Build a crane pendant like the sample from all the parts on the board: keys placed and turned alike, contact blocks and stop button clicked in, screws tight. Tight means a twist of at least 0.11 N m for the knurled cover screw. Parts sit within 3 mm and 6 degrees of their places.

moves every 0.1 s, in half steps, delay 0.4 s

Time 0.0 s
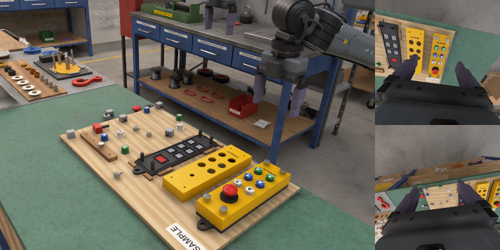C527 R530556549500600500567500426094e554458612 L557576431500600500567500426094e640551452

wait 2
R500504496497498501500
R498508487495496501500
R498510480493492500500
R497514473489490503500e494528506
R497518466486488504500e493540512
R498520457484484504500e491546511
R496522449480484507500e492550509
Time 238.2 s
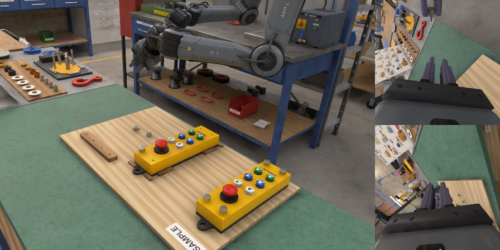C527 R458589574435563459565575512017e569552645 L453595544451571550567568470018e559559480

R505520519505500491500
hold
hold
hold
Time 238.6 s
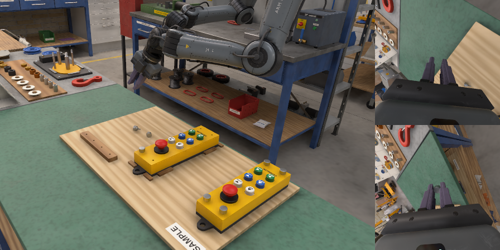C527 R459603588445583490578556528017e563550644 L454606533450585519572552455018e554557471

B500500506
B499501518
B499502532
B498503544
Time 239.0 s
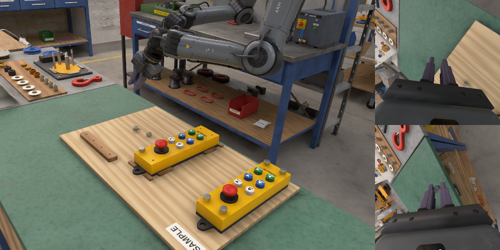C527 R460606591448585492580552529017e563551643 L454606533450585519572552455018e554557470

B498503553
B498504561
B498504568
B497504572
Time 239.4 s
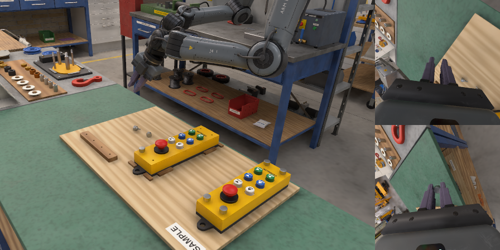C527 R458606584448585489579552533017e558551641 L455606526449585516575552459018e559557468

B497504573
B497504572
B497504569
B498504563
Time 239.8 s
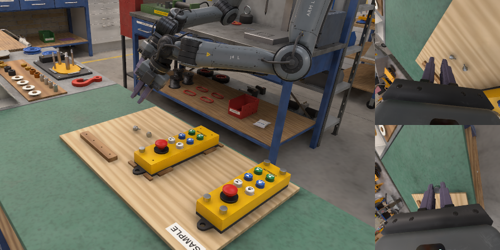C527 R455606557451585480571552547017e542551632 L462606499447585507581553474018e575557462

B498504555
B498503545
B499502534
B499501522
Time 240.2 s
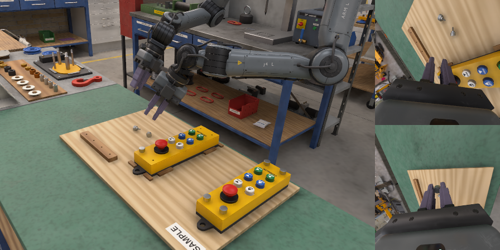C527 R458606521458585468557552563017e523551614 L480606467447585493585553494018e600557459

R497500501 B500500510
hold
hold
hold
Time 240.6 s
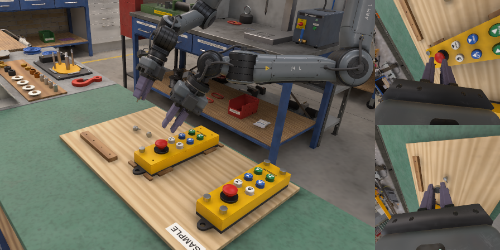C527 R463606504462585463549552570017e517551606 L491606453448585487585553505018e609557459

hold
hold
hold
R510500499510488515500 L519496491500496500500
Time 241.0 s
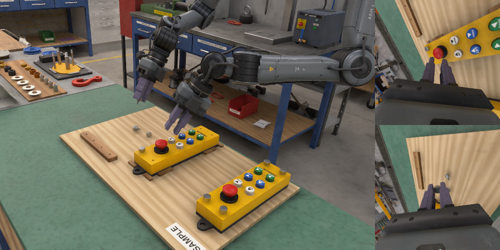C527 R464606502463585463548552571017e516551605 L493606452449585486585553506018e611557459

R523500497519478530500 L541494482500492500500
R532502498524474538500e452468514 L553492478500490500500
R533502499526472539500e443462501 L555492477501488498500
R532500500527472537500e431454483 L555492477501488498500
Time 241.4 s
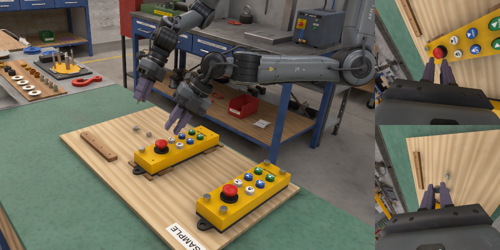C527 R464606502462585463546552572017e516551605 L493606451449585486585553506018e611557459

R532500500531472537500 L555490474500490500500
R535502500534474536500 L558490472498488499500
R538504499536474537500 L560490473498488499500
R541504501543472542500 L566490471500488500500e558488500
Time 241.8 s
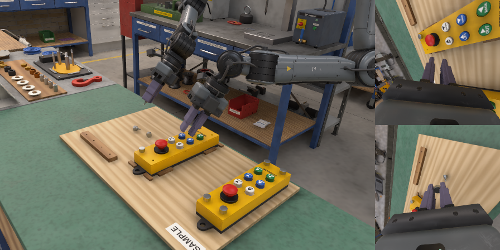C527 R471606501446578469515546588017e506544607 L505604446451585482584552514018e621557460

R546502501554470546500 L572488468500486500500
R551502496559468537500 L564490470500486500500
R555506489560468517500 L546494481500490500500
R556512484555470493500 L524496491500494500500
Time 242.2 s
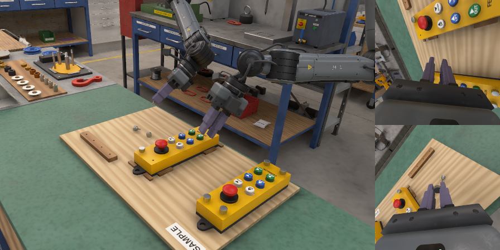C527 R478606501430567475485521597017e490532594 L518602441452585477583552521018e632555460

R553514478545470471500 L510498494
R546512476539468462500 L501500498
R544512477535466460500
R545510475531466460500
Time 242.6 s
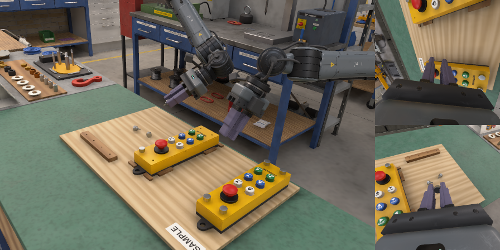C527 R491607499424563485458470586017e491530576 L531600435455585473581552528018e645552462

R545510475527464458500
R545508475526458455500
R548510477525456454500
R549510476521456452500
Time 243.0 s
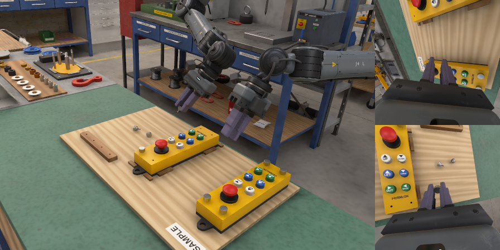C527 R500609495447584489433465565017e504544586 L531600435455585473580552529018e645552462

R544514480515460455500
R528524488507476472500e536490442
R509530496503492490500e492492474
R498520499501498498500e483496493
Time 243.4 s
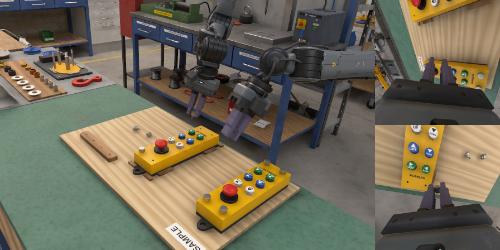C527 R512612488487599497405489529017e540558576 L531600435455585473581552529018e645552462

R500508500e492500498
hold
R498500499
hold
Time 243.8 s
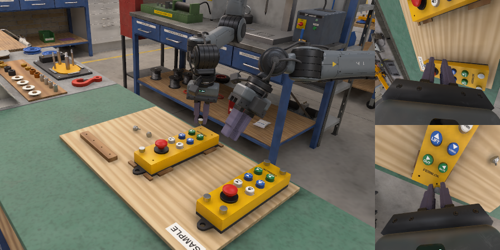C527 R516617487500600500402500518017e545557569 L531600435455585473580552528018e645552462

hold
hold
hold
hold
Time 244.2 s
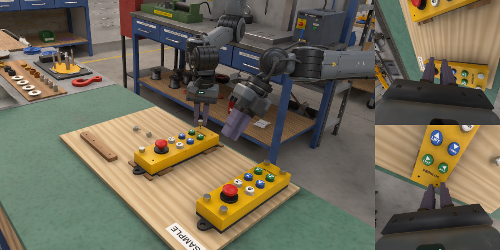C527 R516618487500600500402500518017e544557568 L531600435455585473581552529018e645552462

R502502501
R504502500499500502500
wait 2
R500502500
R500504500
R500506500
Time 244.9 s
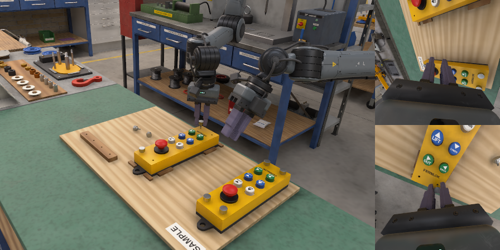C527 R517618487499600500402499518017e543557569 L531600435455585473581552529018e645552462

R500508500
R500508500
R500506500
hold
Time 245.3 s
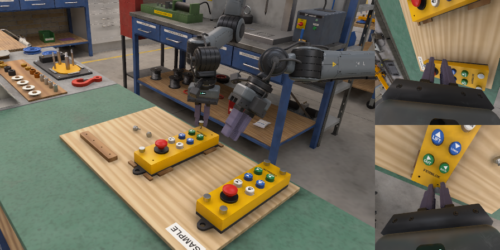C527 R517619487499600500402500518017e543557569 L531600435455585473581552529018e645552462

hold
hold
R500506500 L511496481
R500510500500508500500 L524490459e507502516
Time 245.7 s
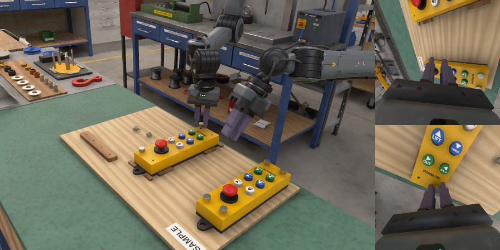C527 R517620487499600500402500518017e542557569 L531600435455585473580552529018e645552462

R502508501500550500500 L536488440e506502517
R500506500500594500500 L539486430e501504514
R500506500498612499500 L534488443
R500506500498616499500 L522492462
R500506500498618499500 L511496481
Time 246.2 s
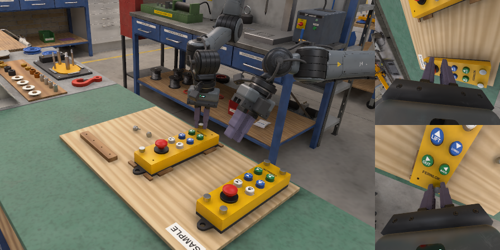C527 R517621487499600500402500520017e542557569 L534599430455585473580552528018e646552464

R500506500498618499500
R500506500498618499500
R500506500498618499500
R501506498498618499500
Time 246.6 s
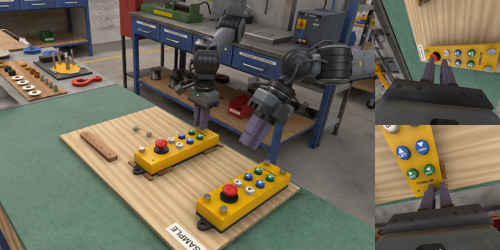C527 R516621487499600500446500584017e545558572 L541596418454585473580552528018e645553466

R501504498498616499500
R501506498498616499500
R500506500498618499500
R500506500498618499500
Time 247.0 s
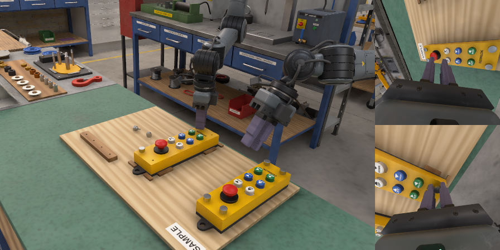C527 R516621487499600500532500595017e547558572 L541596418455585473580552529018e645553466

R500504500500618500500
R500506500500618500500e505498487
R498506499497618501500e504500498
R498504499497618501500e504500500
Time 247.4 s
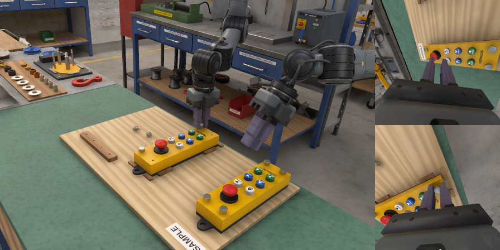C527 R517621487500600500594500534017e548558570 L541596418455585473580552529018e645553466

R498504499498618499500e503500499
R498506499498616499500e503500499
R498506499500616500500e503500499
R497504501500618500500e502500501
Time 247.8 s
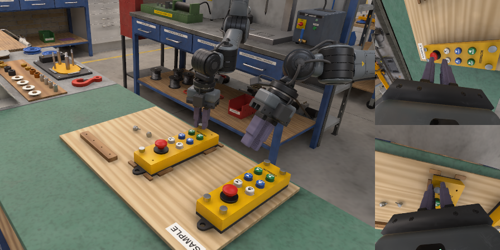C527 R517621487500600500585500448017e549557568 L541596418455585473581552529018e645553466

R497504501497618501500e504500500
R497504501497618501500e504500500
R499504502500618500500e502500501
R499504502500618500500e502502501
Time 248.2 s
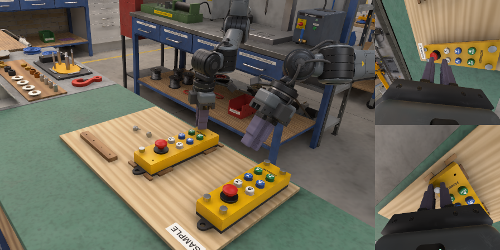C527 R517621487500600500513500401017e549557568 L541596418455585473580552529018e645553466

R499504502499618502500e502502501
R499504502500618500500e502500501
R499504502498618499500e503500502
R499504502498618499500e503500502
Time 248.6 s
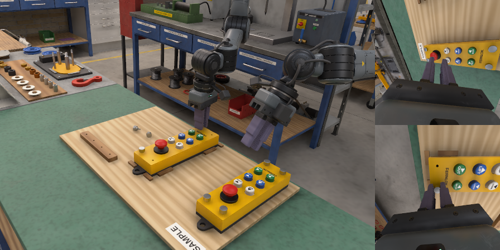C527 R517621487500600500431500428017e549557567 L541596418455585473580552529018e645553466

R501504503500610500500e502500501
R502504501500568500500
hold
R502504501500504500500
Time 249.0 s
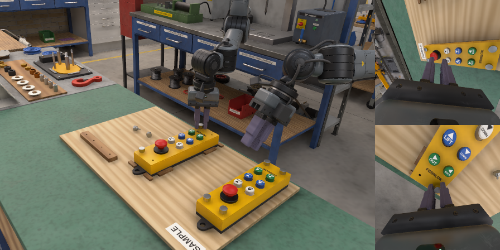C527 R517621487500600500400500509017e549557568 L541596418455585473580552529018e645553466

hold
hold
hold
R502504501500500500510
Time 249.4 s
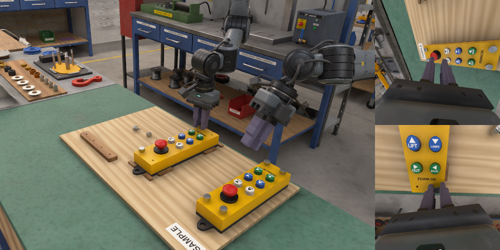C527 R517621487500600500418500558017e549557567 L541596418455585473581552528018e645553466

R502504501500500500508
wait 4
R500500500500474500500
R500500500500426500500
R500500500502394501500
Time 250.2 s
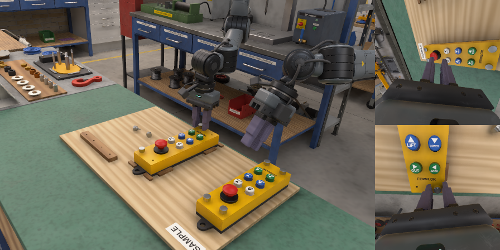C527 R517622487500600500419500558024e549557567 L541596418455585473581552529018e645553466

R500500500502386501500
R500500500500384500500
R500500500500384500500
R500500500500384500500
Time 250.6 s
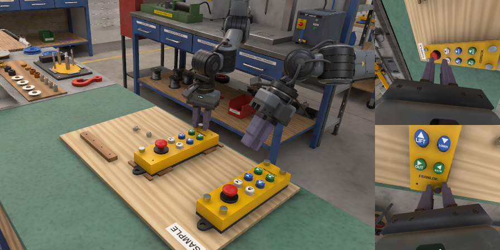C527 R517622487500600500406500534025e549557569 L541596418455585473581552529018e645553466

R500500500500386500500
R500500500500386500500
R500500500500384500500
R500500500503386499500
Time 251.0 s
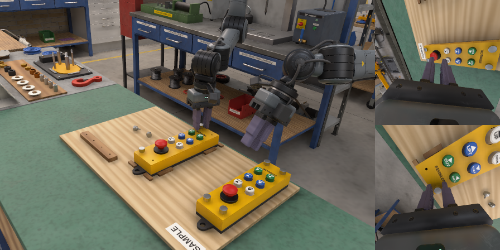C527 R517622487499600500415499448025e547558572 L541596418455585473581552529018e645553466

R500500500503386499500
R500498500500384500500
R500500500500384500500
R500500500500386500500e473492479
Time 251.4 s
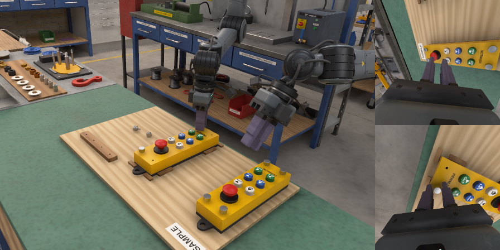C527 R517622487499600500498500400025e545558572 L541596418455585473580552529018e645553466

R501498498500386500500
R500500500502384501500
R502500501503384499500
R500500500503386499500
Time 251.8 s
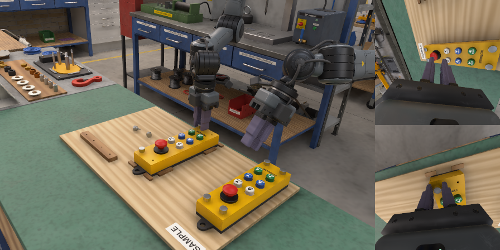C527 R517622487499600500570500428025e542557570 L541596418455585473581552529018e645553466

R500500500500386500500e472486488
R499500502500386500500e495496497
R502500501502384501500e501498498
R501500498502384501500e501500498
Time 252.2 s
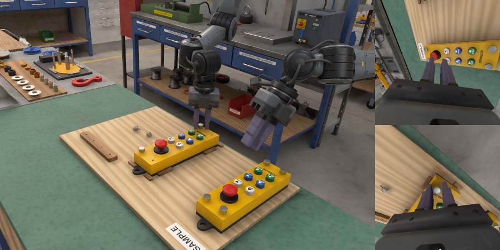C527 R517621487499600500599501510025e535554566 L541596418455585473580552529018e645553466

R498500499500384500500e499500497
R500500500500384500500e500500500
R500498500500384500500e502500501
R500500500500384500500e502500501
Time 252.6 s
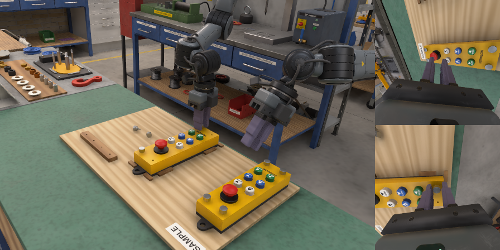C527 R517621487499600500555500584025e531553564 L541596418455585473581552529018e645553466

R500500500500384500500e500500500
R500500500500384500500e502502501
R500500500499384502500e503502502
R502500501499412502476e497500501
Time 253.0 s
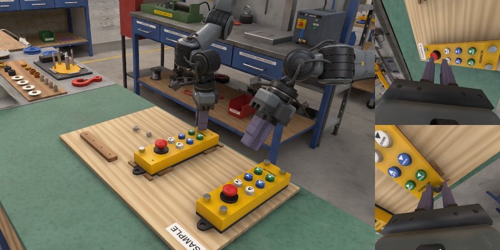C527 R517621487500600500469500595025e531553564 L541596418455585473580552529018e645553466

R500500500500458500500
hold
hold
R502500501
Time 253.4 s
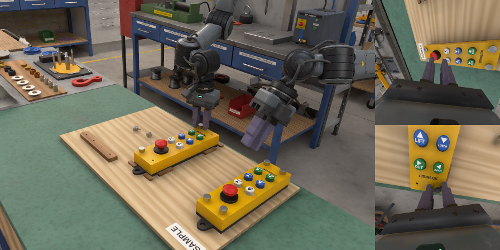C527 R517621487500600500406500535025e531553564 L541596418455585473581552529018e645553466

hold
R502500501500528500500
R500500500500574500500
R500500500500606500500
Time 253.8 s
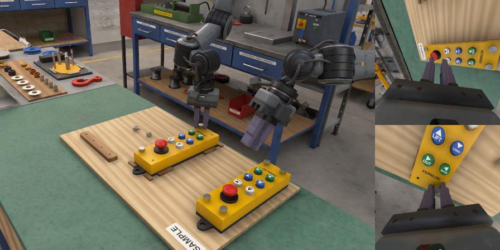C527 R516621487500600500401500517017e530552564 L541596418455585473580552529018e645553466

R500500500500616500500
R500500500500618500500
R500500500498618499500
R500500500498618499500
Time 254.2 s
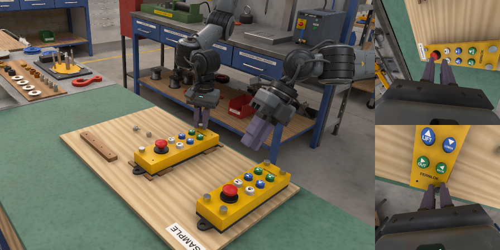C527 R516621487500600500409500542016e534554565 L541596418455585473581552529018e645553466

R500500500500618500500
R500500500500618500500
R500500500498618499500
R500500500498618499500
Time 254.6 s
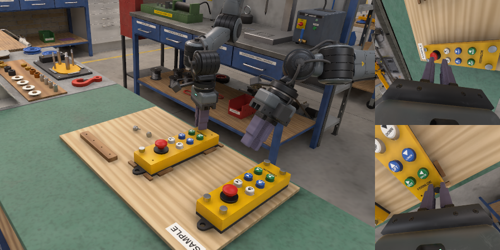C527 R517621487500600500476500597016e541557569 L541596418455585473581552529018e645553466

R500500500500616500500
R500500500500616500500
R500500500498616499500
R500500500498616499500
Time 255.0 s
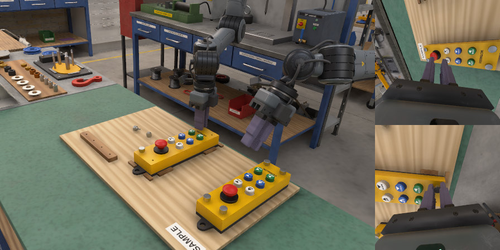C527 R517621487500600500561500579016e545558571 L541596418455585473580552529018e645553466

R500500500500614500500
R500500500500616500500
R500500500500616500500e509494477
R500500500498614499500
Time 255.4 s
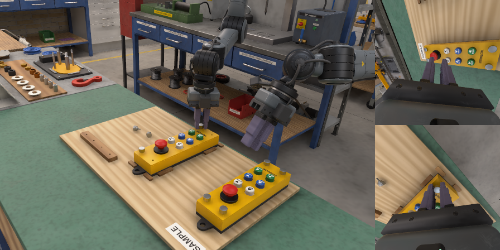C527 R517621487500600500599500490016e548558572 L541596418455585473581552529018e645553466

R500500500498614499500e505496491
R500500500500616500500e500500500
R500500500498616499500e500500500
R500500500498616499500e502500501
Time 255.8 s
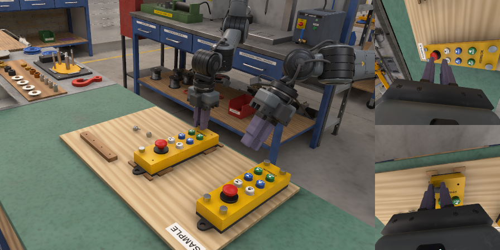C527 R517621487500600500563500422016e549557569 L541596418455585473580552529018e645553466

R500500500498616499500e500500500
R500500500497616501500e500500500
R500500500499616502500e502500501
R500500500498616499500e501500503
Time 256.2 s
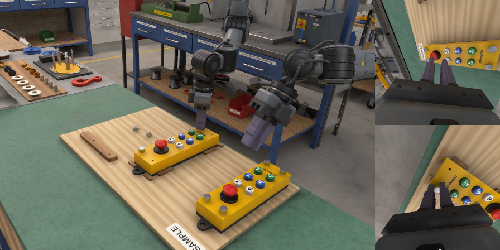C527 R517621487500600500479500402016e549557567 L541596418455585473581552529018e645553466

R500500500498616499500e501502503
R500500500500616500500e499502502
R500500500500616500500e500500500
R500500500500590500500
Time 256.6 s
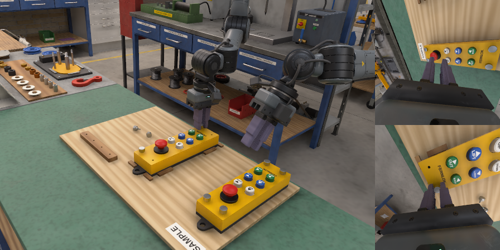C527 R517621487500600500410500456016e549557567 L541596418455585473580552529018e645553466

R500500500500542500500
hold
hold
R500500500500500500510
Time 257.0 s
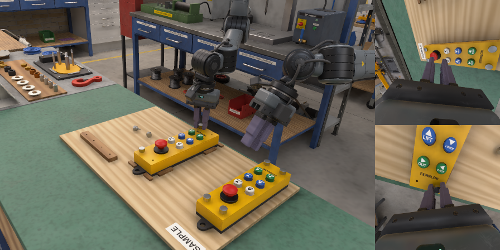C527 R517621487500600500409500542016e549557567 L541596418455585473580552529018e645553466

R500500500500500500508
hold
hold
R500500500500492500500
R500500500500450500500
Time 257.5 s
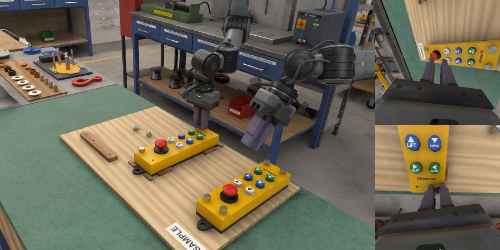C527 R517621487500600500419500558016e549557567 L541596418455585473580552529018e645553466

R500500500500406500500
R500500500500388500500
R500500500500384500500
R500500500500384500500
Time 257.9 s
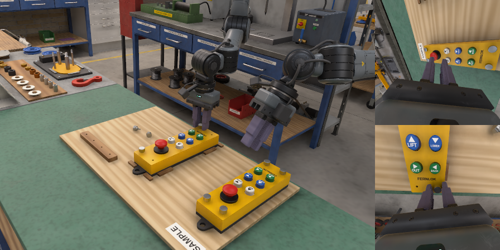C527 R517621487500600500417500556024e549557567 L541596418455585473581552529018e645553466

R500500500500386500500
R500500500500386500500
R502500501500384500500
R502500501500384500500
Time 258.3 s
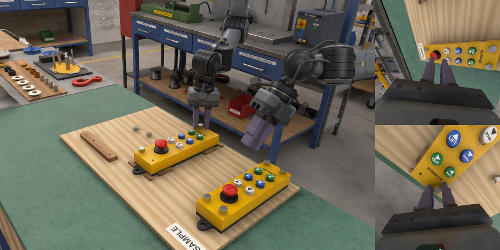C527 R517621487499600500402499479024e548558570 L541596418455585473581552529018e645553466

R500500500501386498500
R498500499503386499500
R501500498500384500500
R500500500500384500500e478494487
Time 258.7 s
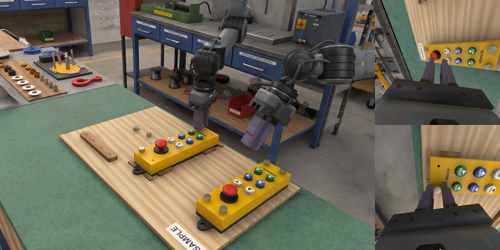C527 R517621487499600500455499411024e547558572 L541596418455585473580552529018e645553466

R500500500500386500500
R498500499500386500500
R503500499502384501500
R502500501502384501500
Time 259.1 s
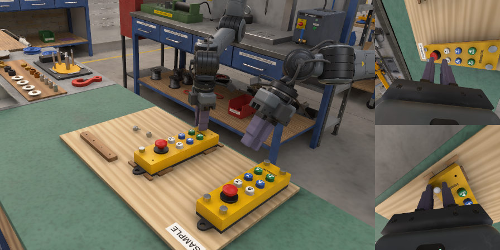C527 R517621487500600500552500415024e543557570 L541596418455585473581552529018e645553466

R500500500501386498500
R500500500501386498500
R500500500502386501500e473488486
R499500502502386501500e496496495
